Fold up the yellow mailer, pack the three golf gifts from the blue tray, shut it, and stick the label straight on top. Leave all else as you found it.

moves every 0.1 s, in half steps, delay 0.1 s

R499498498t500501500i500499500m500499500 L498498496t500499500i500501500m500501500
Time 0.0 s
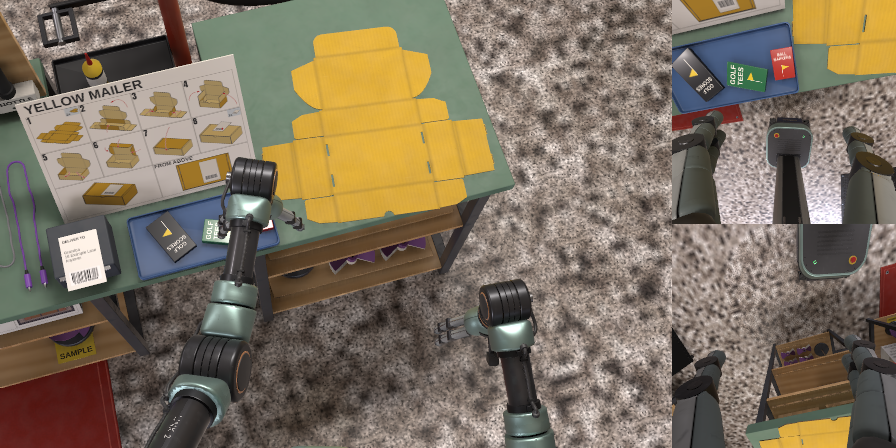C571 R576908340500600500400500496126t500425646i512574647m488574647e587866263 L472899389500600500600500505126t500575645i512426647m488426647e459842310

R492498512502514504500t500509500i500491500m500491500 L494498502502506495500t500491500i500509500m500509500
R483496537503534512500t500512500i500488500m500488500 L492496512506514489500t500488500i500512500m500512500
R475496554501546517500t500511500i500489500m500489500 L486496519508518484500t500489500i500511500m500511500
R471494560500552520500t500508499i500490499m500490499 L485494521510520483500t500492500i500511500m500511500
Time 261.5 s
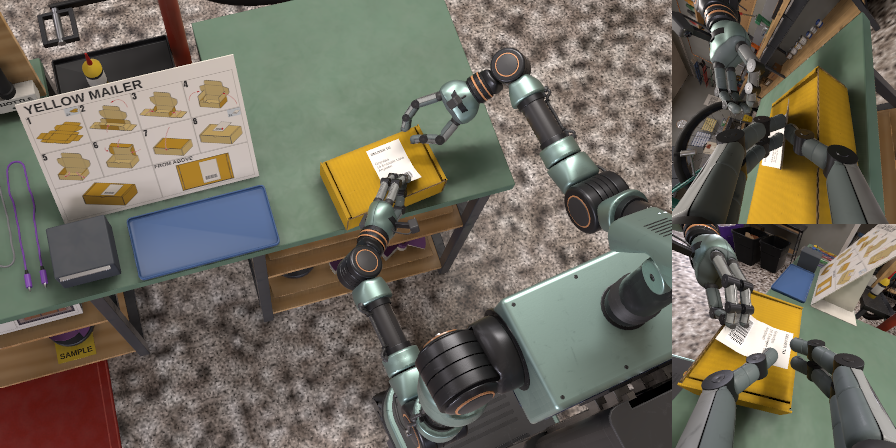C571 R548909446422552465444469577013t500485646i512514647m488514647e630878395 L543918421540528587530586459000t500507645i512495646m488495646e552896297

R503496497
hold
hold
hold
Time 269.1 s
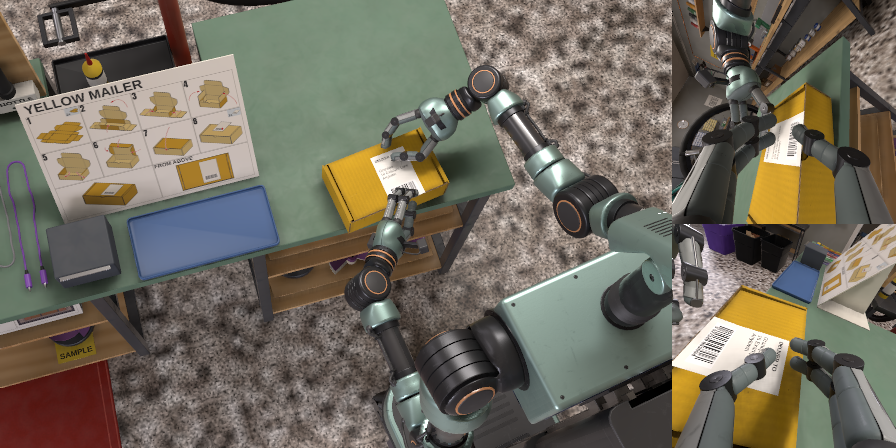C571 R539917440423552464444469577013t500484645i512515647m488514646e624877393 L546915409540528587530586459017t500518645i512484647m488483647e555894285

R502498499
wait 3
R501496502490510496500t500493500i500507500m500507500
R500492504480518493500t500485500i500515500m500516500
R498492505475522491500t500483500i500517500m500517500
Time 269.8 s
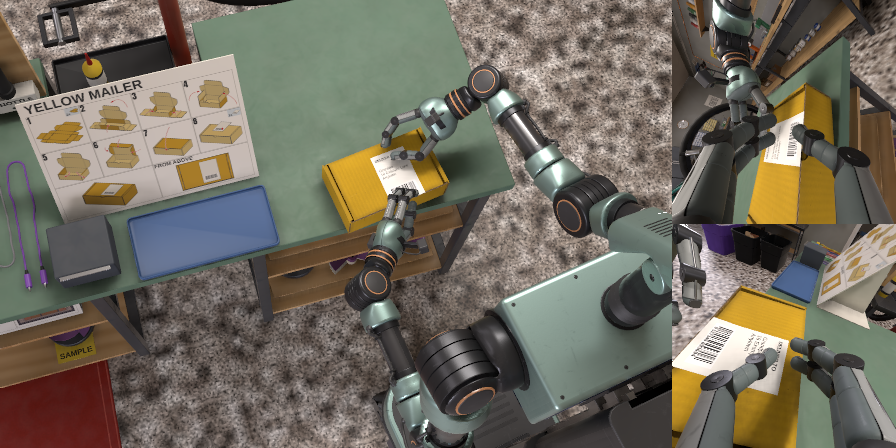C571 R538917440422552465447474581019t500481645i512518647m488517646e625877393 L546915409540528587530586459017t500518645i512484647m488483647e555894285

R498492505474522489500i500512500
R498492505474524489500
R498490505476524490500
R500490504475522491500
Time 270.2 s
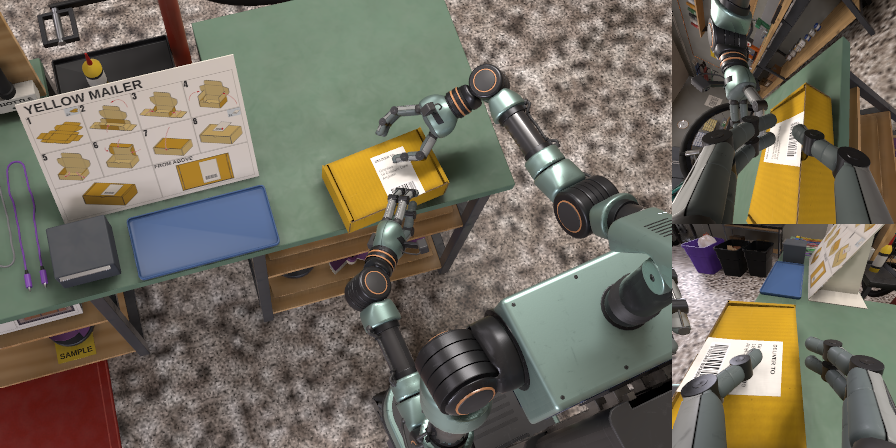C571 R538915442420551469460494591048t500466645i512532647m488532647e625878392 L546915409540528587530586459017t500518645i512484647m488483647e555894285

R500492504476520490500
R500494504484514494500
hold
hold
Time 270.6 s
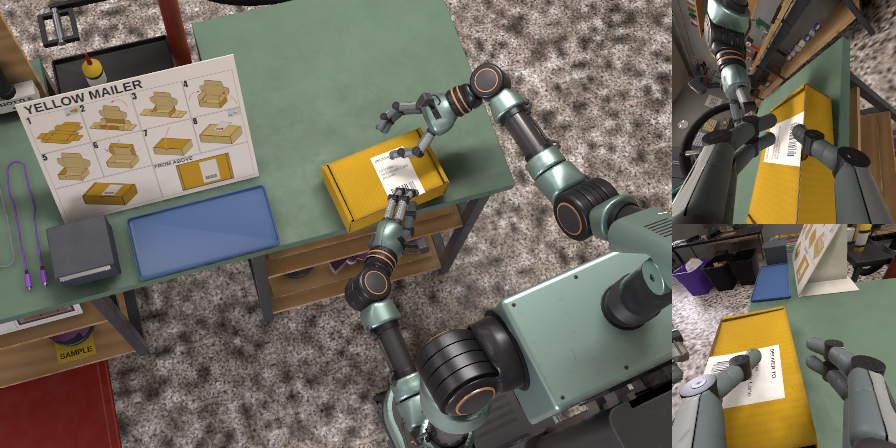C571 R537914443419552471472509595049t500466645i512532647m488532647e625878392 L546915409540528587530586459017t500518645i512484647m488483647e555894285

R501502497
R503512497
R503524497
R502528499
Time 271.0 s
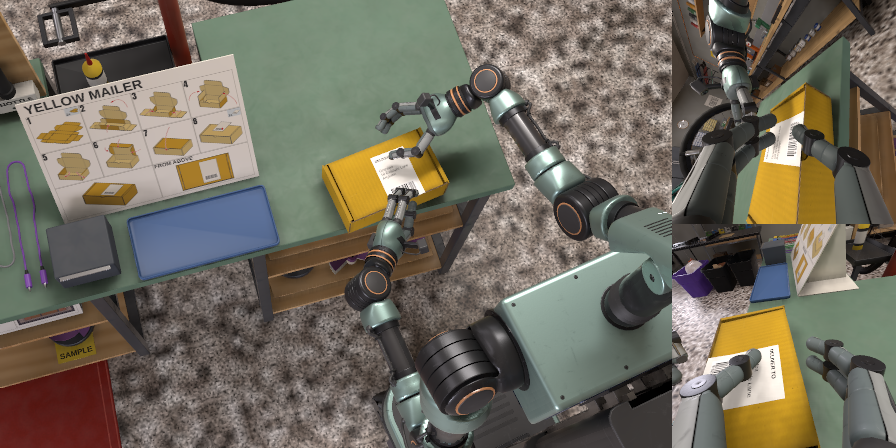C571 R537916443419552471472509595049t500466645i512532647m488532647e625878392 L546915409540528587530586459017t500518645i512484647m488483647e555894285

R502526499
R502522499
R502520499
R502518499
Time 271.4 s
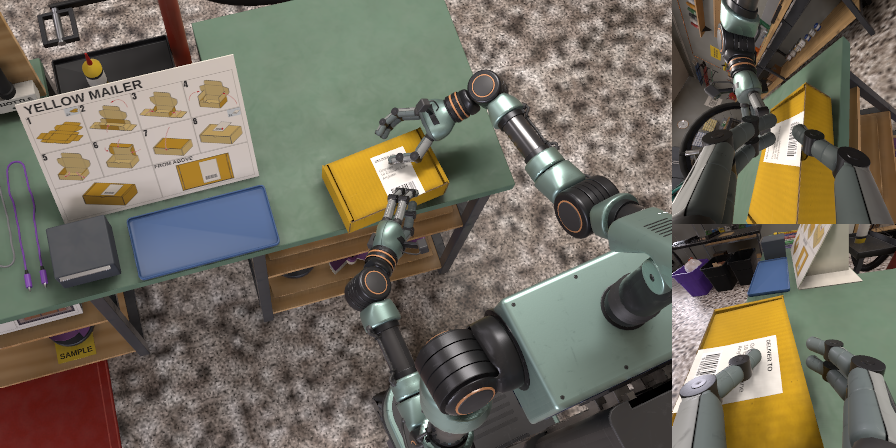C571 R537922443419551471471509595049t500466645i512532647m488532647e625877393 L546915409540528587530586459017t500518645i512484647m488483647e555894285

R501520497
R503528497t500501500
R503534497
R503534497
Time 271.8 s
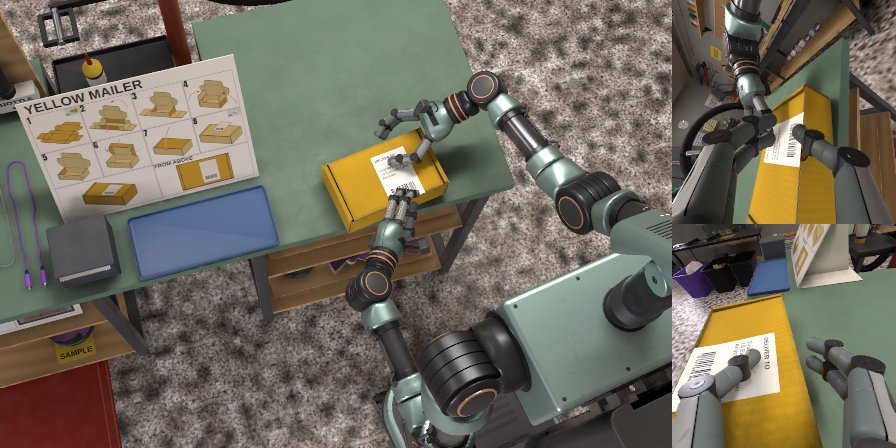C571 R537922443418550470471510595050t500465645i512532647m488532647e625875395 L547914409540528587529586459017t500518645i512484647m488483647e555894286

R503534497505500496500t500502501
Rt500503501
hold
Rt500505501i500495500m500496500
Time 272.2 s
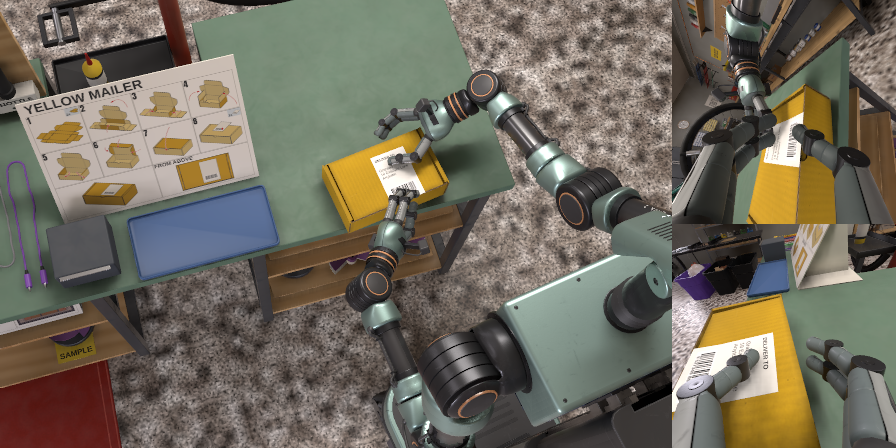C571 R537922444418549470471511595051t500464645i512532647m488532647e625875396 L547915409540528587529586459017t500518645i512484647m488483647e555894286

Rt500512500m500495500
Ri500495500m500495500
Ri500495500m500495500
Rt500505500i500495500m500495500
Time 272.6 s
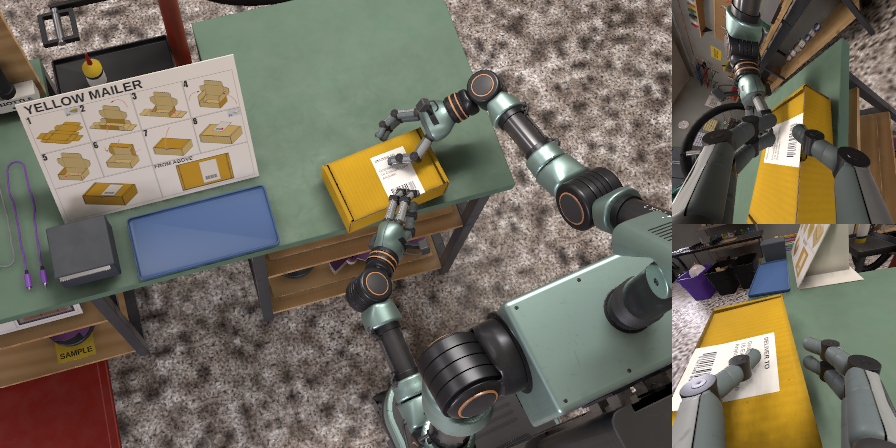C571 R537922443418549469471511595044t500467646i512527647m488528647e625875396 L547914409540528587529586459017t500518645i512484647m488483647e555894286

Rt500506500i500496500m500495500
Rm500501500
Rt500506500m500501500
hold
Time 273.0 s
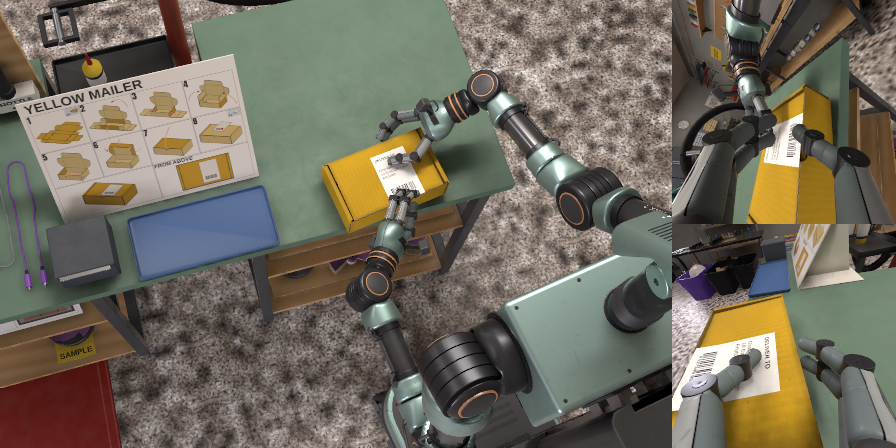C571 R537922444418549469471511595041t500466646i512523647m488526647e625875396 L547914409540528587529586459017t500518645i512484647m488483647e555894286

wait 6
Rt500509498i500494498m500493498
Rt500518495i500487496m500487496
Rt500525492i500483494m500482494
Rm500483495
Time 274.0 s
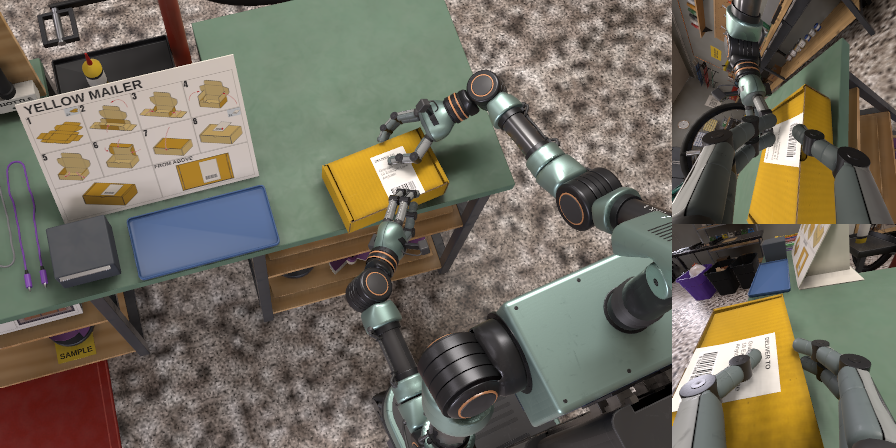C571 R537922443419549469471511595034t500467645i512512643m488525646e625875396 L547914409540528587529586459017t500518645i512484647m488483647e555894286

Rt500525493i500493498m500482495
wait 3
Rt500522494
Rt500521494i500501500m500483495
R497502503500500500500t500521495i500501501
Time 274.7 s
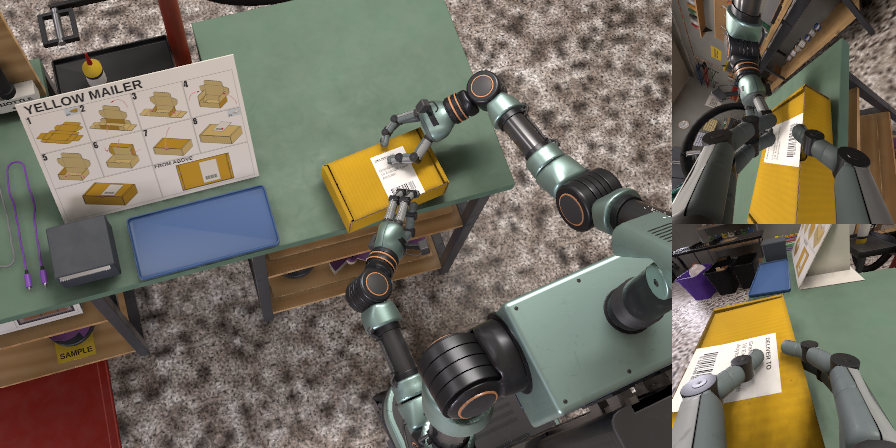C571 R537922443418549469471511595029t500469644i512505641m488525646e625875396 L547914409540528587529586459017t500518645i512484647m488483647e555894286

hold
Rt500515496i500498500m500482495
Rt500510497i500495499m500488497
Ri500494499m500489498
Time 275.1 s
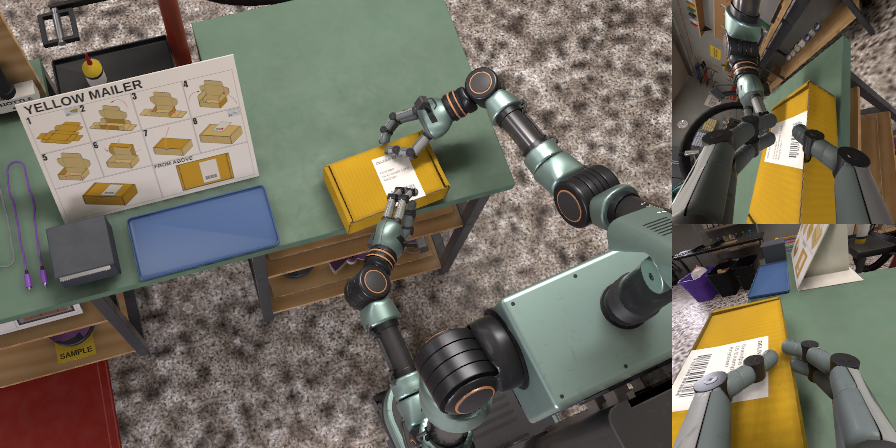C571 R536922444418549469471512595005t500487641i512504642m488514644e624875396 L546915410540528587530586459017t500518645i512484647m488483647e555894286

R504510494t500505499i500498500m500491498 L502498495
R504526490507500497500t500499502i500502502m500495499 L502496495
R507540486510502494500t500496503i500504503m500497500 L503496492
R507544486t500495504i500505504m500498501 L501498493
